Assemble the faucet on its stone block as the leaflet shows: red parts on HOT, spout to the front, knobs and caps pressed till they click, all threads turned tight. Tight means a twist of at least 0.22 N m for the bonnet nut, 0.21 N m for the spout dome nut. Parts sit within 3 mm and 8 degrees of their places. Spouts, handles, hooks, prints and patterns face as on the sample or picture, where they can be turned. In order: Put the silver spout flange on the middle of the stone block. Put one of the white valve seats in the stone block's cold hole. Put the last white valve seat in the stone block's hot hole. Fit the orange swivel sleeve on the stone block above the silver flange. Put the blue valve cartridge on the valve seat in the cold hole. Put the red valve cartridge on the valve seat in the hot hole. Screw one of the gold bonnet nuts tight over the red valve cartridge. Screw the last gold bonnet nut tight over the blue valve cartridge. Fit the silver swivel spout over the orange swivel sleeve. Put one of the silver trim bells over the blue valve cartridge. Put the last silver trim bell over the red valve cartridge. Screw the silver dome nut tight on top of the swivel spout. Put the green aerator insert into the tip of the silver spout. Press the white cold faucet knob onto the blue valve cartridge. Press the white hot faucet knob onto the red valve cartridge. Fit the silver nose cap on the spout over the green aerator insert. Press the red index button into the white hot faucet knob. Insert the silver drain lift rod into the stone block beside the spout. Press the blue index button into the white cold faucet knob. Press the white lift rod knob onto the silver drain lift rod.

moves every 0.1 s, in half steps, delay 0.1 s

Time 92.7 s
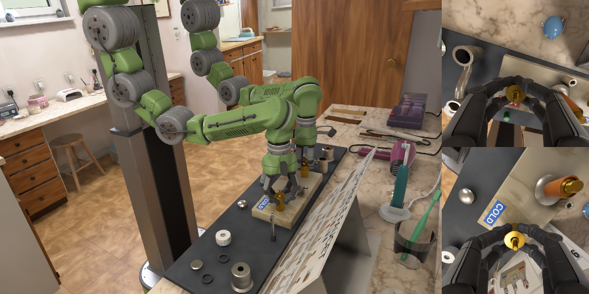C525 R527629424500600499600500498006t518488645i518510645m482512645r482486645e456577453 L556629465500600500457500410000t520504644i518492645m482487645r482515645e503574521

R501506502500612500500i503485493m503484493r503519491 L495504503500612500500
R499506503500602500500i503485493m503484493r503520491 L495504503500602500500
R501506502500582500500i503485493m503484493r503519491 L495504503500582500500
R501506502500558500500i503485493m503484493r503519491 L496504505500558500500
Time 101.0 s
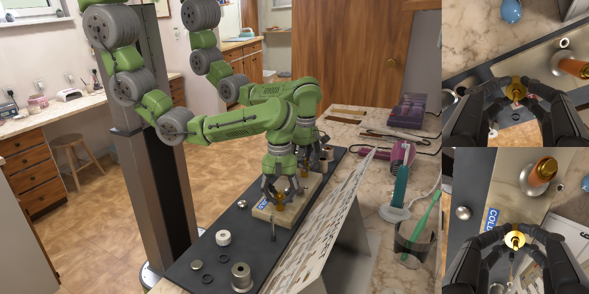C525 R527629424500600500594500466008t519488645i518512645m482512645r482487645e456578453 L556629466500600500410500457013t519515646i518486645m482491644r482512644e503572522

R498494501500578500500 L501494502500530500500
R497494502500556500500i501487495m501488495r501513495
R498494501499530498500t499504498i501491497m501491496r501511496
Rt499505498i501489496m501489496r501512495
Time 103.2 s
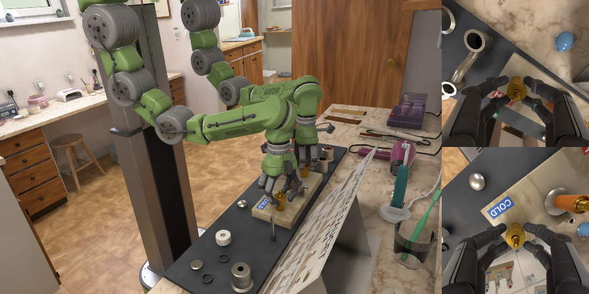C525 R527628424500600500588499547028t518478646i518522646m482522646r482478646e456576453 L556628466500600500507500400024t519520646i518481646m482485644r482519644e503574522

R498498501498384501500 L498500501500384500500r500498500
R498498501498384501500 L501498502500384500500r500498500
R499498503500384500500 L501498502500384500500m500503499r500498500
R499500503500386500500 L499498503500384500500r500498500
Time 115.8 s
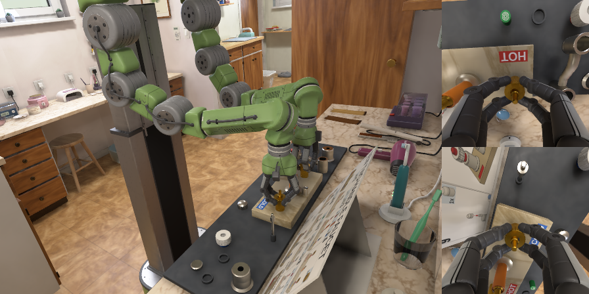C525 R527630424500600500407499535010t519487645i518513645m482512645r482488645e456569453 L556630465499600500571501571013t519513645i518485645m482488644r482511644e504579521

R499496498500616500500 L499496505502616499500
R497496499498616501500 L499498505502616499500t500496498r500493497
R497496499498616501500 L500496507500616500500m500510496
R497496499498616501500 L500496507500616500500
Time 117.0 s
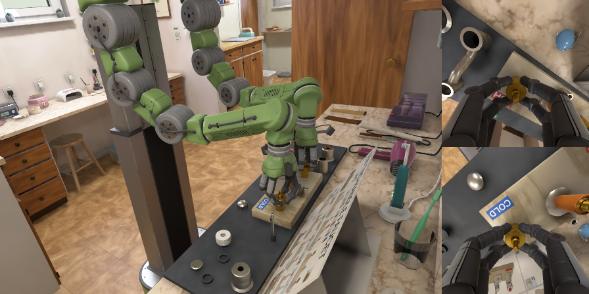C525 R527630424500600500596500528010t519487645i518513645m482512645r482488644e456576453 L555630465499600500485500401012t519514645i518487645m482490643r482513644e503575522

R498496501500614500500 L502496503500614500500
R498496501500610500500 L501496502500610500500
R498496501500600500500 L501496502500600500500
R498494501500578500500t499506498i500487494m500489495 L499496503499578498500
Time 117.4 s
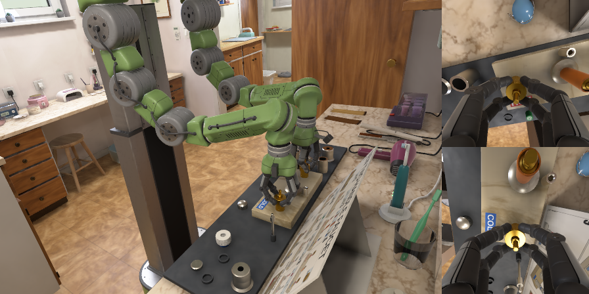C525 R527630424500600500590500457010t519487645i518513645m482512645r482488645e456578453 L556630465499600500424500435012t519515645i518487645m482490643r482513644e503573522

R498494501500556500500t499504499i500490496m500491497r500508497 L499496503499556498500
R498496501499530498500t499503499i500492497m500494498r500506498 L499496503500530500500
hold
Ri500493497r500507497
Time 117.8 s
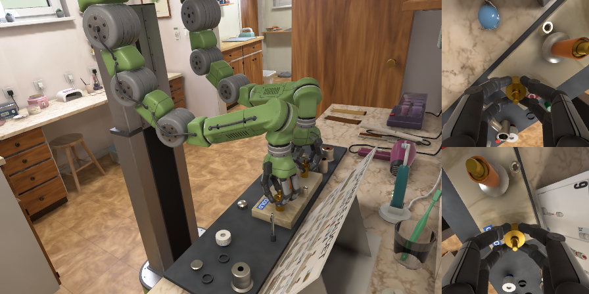C525 R527630423500600500557500418011t519486646i518512645m482511645r482487645e456579453 L556630465500600500402500482012t519515645i518487645m482490643r482513644e503572522

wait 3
R497494502
hold
Rt499505498i500491496m500493497r500508497 Li501507497m501507496r501490495
Rt500506498i500490496m500492497r500509496
Rt500507497i500488495m500490496r500511495
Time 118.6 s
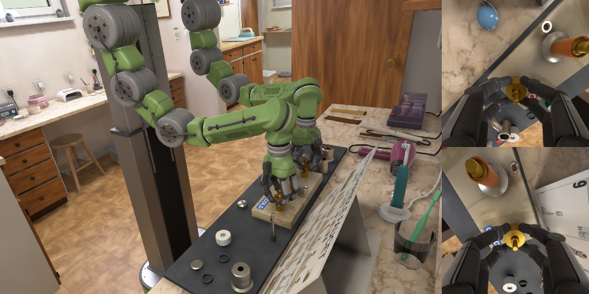C525 R527630424500600500557500418011t519486646i518513645m482511645r482487645e456579453 L556630465499600500402499483012t519515645i518487645m482490643r482513644e503572522

Ri500487494m500489495r500512495
Rt499503499i500493498m500495498r500506498 L499494503t499498499i500504499m500504498r500495498
R498492504t500499500i500501500m500501500r500499500 L499492503t500501500i500501500m500500501r500500501
Rt500498500 Li500499500m500499500r500501500
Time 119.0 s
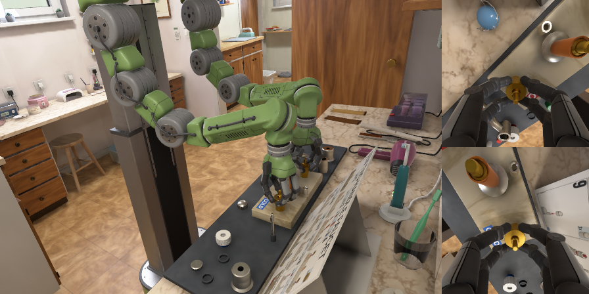C525 R527630424500600500557500418011t519486646i518513646m482511645r482487645e456579453 L556630465499600500402499483013t519515645i518486645m482490643r482513644e503572522

Rt500498500i500501500m500502500r500498500 Lt500501500i500498500m500498500r500501500
R498494501500490500500t499498500i500501500m500502500r500498500 L498496501500490500500t500501500i500498500r500501499
R498496501501474502500t499497500i500502500m500502500r500498500 L498496501500472500500t500502500i500498500m500498500r500502500
R498498501499448503500t500496500i500504499m500504500r500496500 L498498501500446500500m500498500r500502500
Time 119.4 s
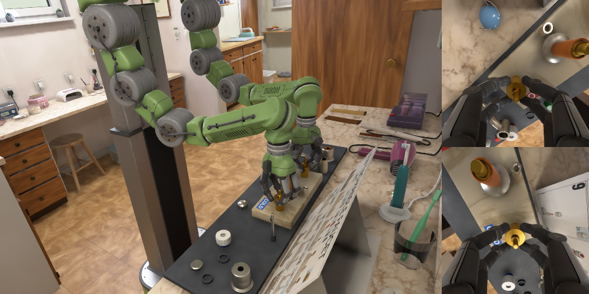C525 R527629424501600500561500421017t519483646i518516646m482515645r482484646e456579453 L556629465500600500403500477018t520518646i518484645m482487644r482515644e503572522

R499500503500422500500 L498498501500420500500i500499499r500501499
R499500503500404500500t500499500m500502500r500498500 L498500501500400500500
R498500501500392500500t500499500i500502500m500503500r500498500 L498498501500388500500
R498498501500386500500i500502501m500503501r500498501 L498500501500380500500
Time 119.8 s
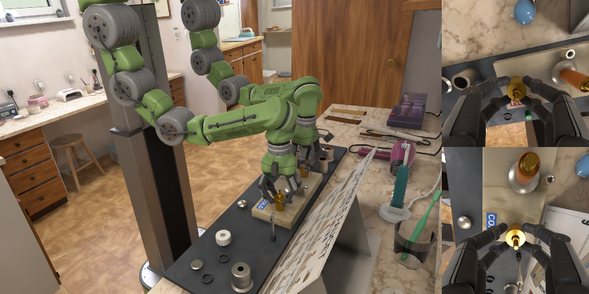C525 R527629424500600500594500467024t519480646i518519645m482518646r482481646e456578453 L556629466499600500433500426020t519519646i518483644m482486644r482517644e503573522

R497498502500384500500t500499501m500503501r500498501 L499498503500378500500
R498498501500382500500m500502501r500498501 L499498503500378500500r500499501
R500498500500384500500t499499500 L498498501500380500500
R498500501500384500500i500501500m500501500 L500500500500380500500
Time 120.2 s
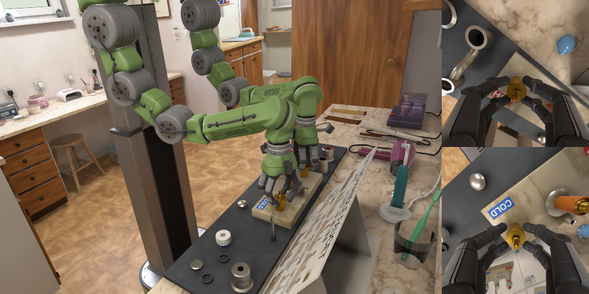C525 R527629424500600500588500548026t519479647i518521646m482521646r482479647e456576453 L556629466499600500513500401020t519519646i518483644m482485644r482518644e503575522

R498500501500384500500t500499500r500499500 L500498500502380499500
R498498501500384500500m500501500 L499498503500380500500m500502499
R498498501500384500500 L499498503500378500500r500498499
R498498501500384500500 L501498502500380500500m500503499
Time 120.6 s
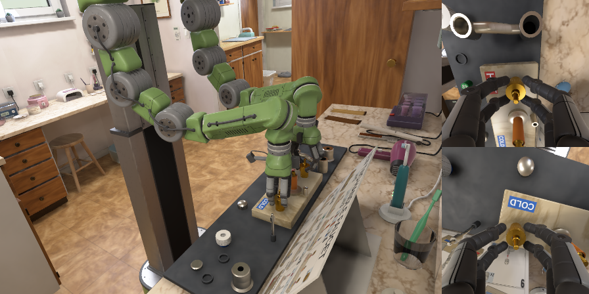C525 R527629424500600500523500597028t519478646i518522646m482522647r482478647e456574453 L556629465500600500584500446020t519519646i518483644m482484644r482517645e503577522

R499498503500384500500 L501500502500380500500m500504499
R499498503500384500500 L499500503500380500500
R499500503500384500500 L499500503500380500500m500505498
R498498501500382500500 L499498503500378500500m500506498
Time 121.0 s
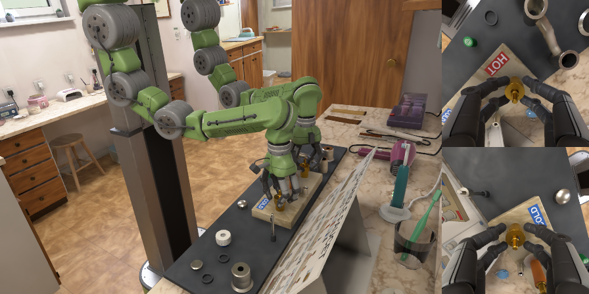C525 R527629424499600500444499583028t519478647i518522646m482522647r482478647e456573453 L556629465500600500596500528020t519519646i518483644m482483644r482516644e503578521

R498498501499382498500 L499498503500378500500m500506498r500501500
R498498501499384498500 L499498503500380500500m500506498r500501500
R498498504500384500500 L499500503500380500500i500500501m500506498
R499496503500388500500 L499500503500382500500
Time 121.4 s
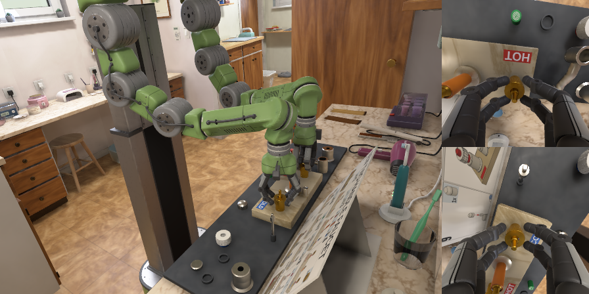C525 R527629424500600500401500513028t519478647i518522646m482522647r482478647e455571453 L556629465500600500540500592020t519519646i518482644m482485644r482516644e504579521

R499498503500394500500 L499498503500388500500m500505498
R498500501500410500500 L498498504500406500500
R498498501500432500500 L497498502498430501500
R498498501500458500500 L498500501498458501500i500502499r500499500
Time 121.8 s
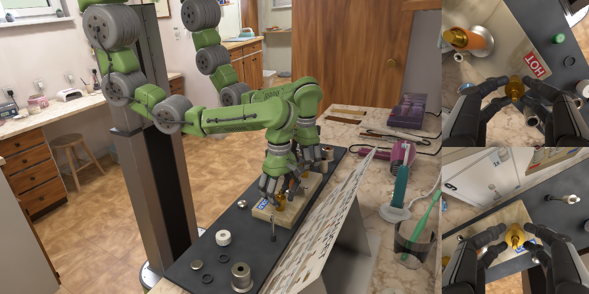C525 R527629424500600500416500445028t519478647i518522646m482522647r482478647e456568453 L556629465500600501468500595021t519519646i518481646m482488643r482517644e504580521

L498500501500482500500i500502499
Li500502499m500501500
L498498504500500500500
hold
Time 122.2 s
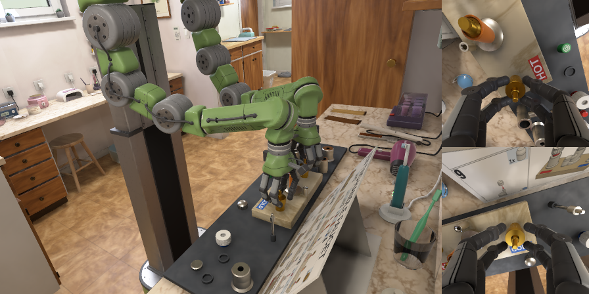C525 R527629424500600500424500435028t519478647i518522646m482522647r482478647e456568453 L556629465500600500456500590020t519519646i518482645m482488642r482516644e504580521

Lm500501500
Li500502499m500501500
R498500501 Lm500499500
Li500503499
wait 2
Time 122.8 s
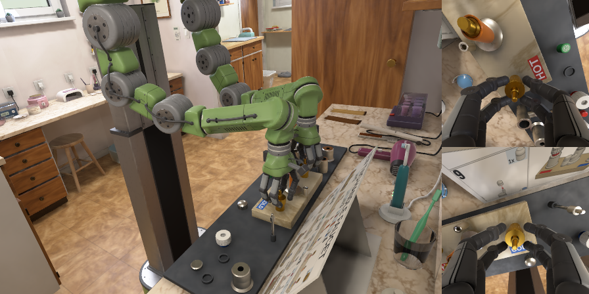C525 R527629424500600500424500436028t519478647i518522646m482522647r482478647e456568453 L556629466500600500456500590021t519519646i518482645m482487643r482516644e504580521

R498500501t500505500i500496500m500495500r500505500 L498500501t499497501i500497502m500493504r500501503
R498502501 L498502501
Rt500505500m500495500r500505500 L498502501t499497501i500497501r500499502
R499500503500502500500t500505500i500496500m500495500r500505500 L498500501500502500500t500496500r500496500
R499500503500518500500t500505500i500496500m500495500r500505500 L498500501500518500500t499500500i500499500m500499500r500495500
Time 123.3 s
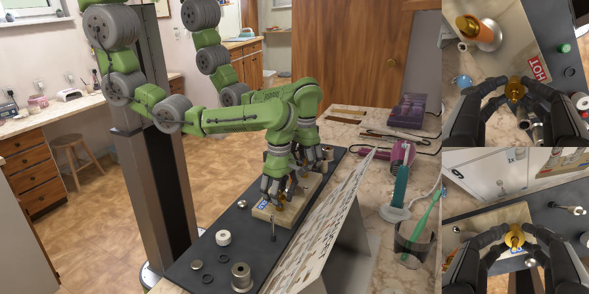C525 R527630424500600500423500436019t519483647i518518646m482517647r482483647e456568453 L556630466500600500456500590021t519516647i518479647m482480647r482516647e504580521

R498500501500538500500t500505500m500495500r500505500 L498498501500540500500t500501500r500495500
R497498499499566498500t500499500i500496501m500500499r500501500 L498498501500570500500r500495500
R497498499499588498500t500504498i500496499m500494498r500505498 L500498500499592498500r500495500
R498498501500604500500t500509495i500489495m500486494r500513494 L500498500499610498500t500498499i500501499m500502499r500498499
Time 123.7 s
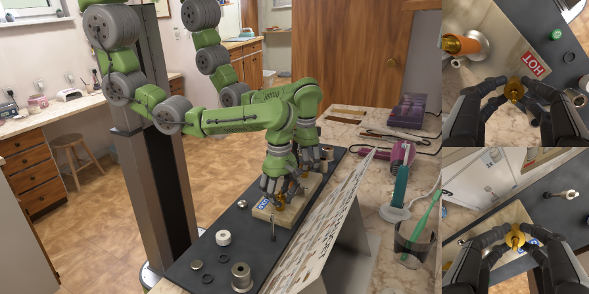C525 R527630424500600500406500465014t519485647i518515647m482515647r482486647e456569453 L556630466500600500491500600022t518516647i518479647m482480647r482512647e504580521

R498498501500614500500t500513495i500487494m500483493r500517493 L498498501500620500500t500492497i500510497m500510497r500490495
R498498501500618500500t499513495i500485493m500483493r500518492 L497498502500622500500t500487495i500517494m500518494r500483492
R498496501500618500500t499513495i500484493m500482492r500519491 L497498499500622500500t500486494i500521492m500520492r500479489
R497496499500616500500i500482491m500481491r500520490 L496498500500622500500
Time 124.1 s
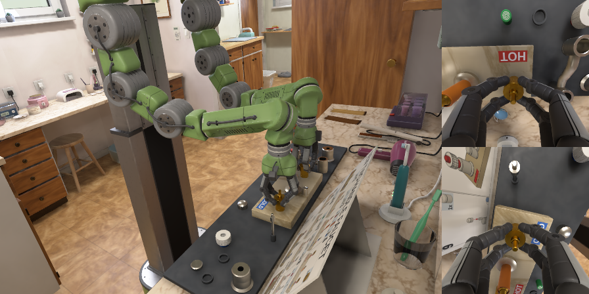C525 R527630424500600500410500544008t519489646i518513646m482512646r482488646e456572453 L556630465500600500569500573012t519510645i518483645m482485645r482508646e504579521

R497496499500618500500 L495498503500624500500t499491496i500517493m500516493
R497496499500618500500r500519491 L496498505500624500500t499491496r500482491
R496496500500616500500 L496498505502622499500
R497496502500610500500 L496498505499614498500
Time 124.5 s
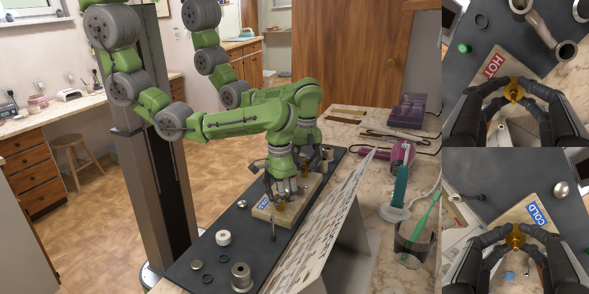C525 R527630424500600501473499596008t519489646i518513645m482512646r482489646e456574453 L556630465500600500600500492010t519510645i518484645m482486645r482508646e504578521

R498496501498600501500 L497496506500604500500
R498496501498590501500 L498496508500594500500
R497496502500582500500 L498498508502586499500
R497496502500574500500 L500498507500576500500
